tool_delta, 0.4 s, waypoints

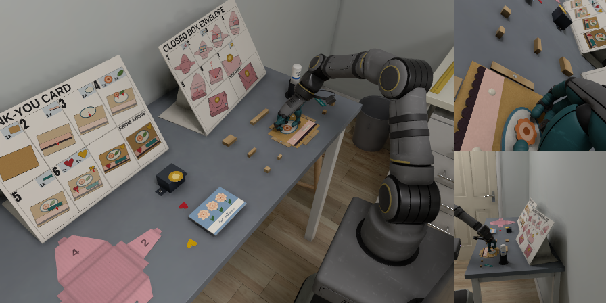R 189 762 909, 0 100 0, -91 0 -41, 18, tips 13 18 91, 14 61 92, 5 36 62. Base. Camera 765, 0 69 73, 100 0 0

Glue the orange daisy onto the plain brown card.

R501500494500500500492t501505500i501493500m500500500 B500500500
